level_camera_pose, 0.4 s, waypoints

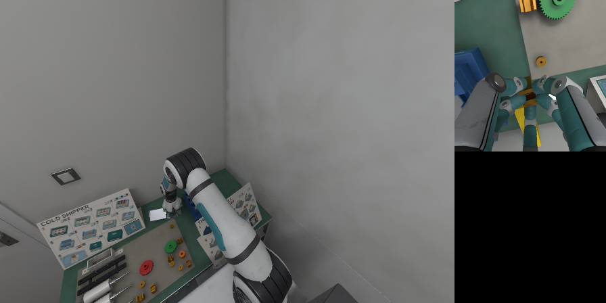R -330 873 525, -11 99 1, -86 -10 50, 23, tips 0 -21 147, 15 -5 146, 10 13 146, -12 17 147, -14 -4 145. Base. Camera 1033, 0 60 80, 100 0 0
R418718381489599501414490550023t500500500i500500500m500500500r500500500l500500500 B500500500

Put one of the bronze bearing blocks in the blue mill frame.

R422714404491600503418491556008t500509495i494500497m495496497r507489494l504501498
